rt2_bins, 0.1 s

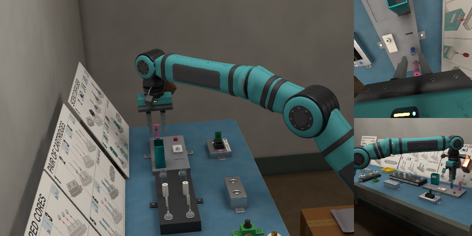R 890 -488 80, 0 0 -100, 98 22 0, 30. Camera 541 1270 818, 15 -92 -37, -99 -13 -6

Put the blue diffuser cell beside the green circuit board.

0 128 128 125 128 128 128 185
